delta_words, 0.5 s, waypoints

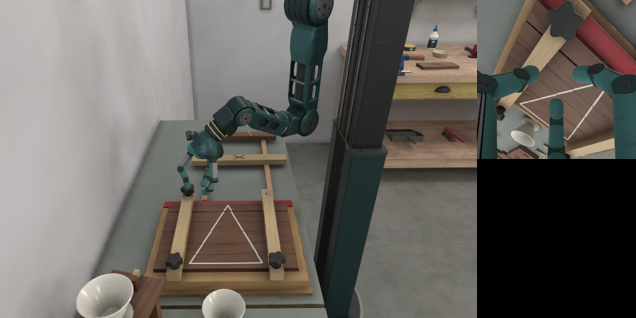R -116 594 838, -21 95 -21, 96 24 12, 44, tips 0 -31 152, 26 15 152, -26 15 152. Base. Camera 739, 0 52 86, 100 1 0

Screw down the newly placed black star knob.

R left 41 down 39 away 47 tipaway 13 ccw 2 tipright 12 open 2t500499500i501501500m499500500 B500500500
